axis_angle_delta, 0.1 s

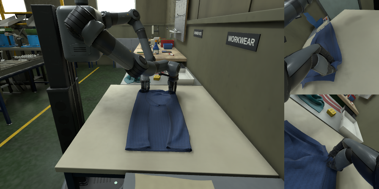R 572 140 819, -1 -7 -100, 31 95 -7, 9, tips 16 31 124, 24 56 126, 6 56 125, -13 52 121. L 375 183 819, -1 -11 -99, -2 99 -10, 7, tips 16 -32 124, 24 -55 125, 6 -57 125, -14 -59 121. Base. Camera 251 -954 1268, 9 92 -39, 99 -10 -1

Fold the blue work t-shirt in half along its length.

right position: 0.0 -0.2 -0.4; rotation: -0.93 0.38 -0.03 0.8; gripper: 0.0; thumb: 0.0 0.5 0.0; index: 0.0 -0.6 -0.1; middle: 0.0 -0.6 0.0; ring: 0.1 -0.3 0.1
left position: 0.0 -0.1 -0.4; rotation: -0.81 0.57 0.14 0.3; gripper: 0.0; thumb: 0.1 -0.4 -0.1; index: -0.1 0.7 -0.1; middle: 0.0 0.5 0.0; ring: 0.0 0.4 0.0
base: 0.0 0.0 0.0
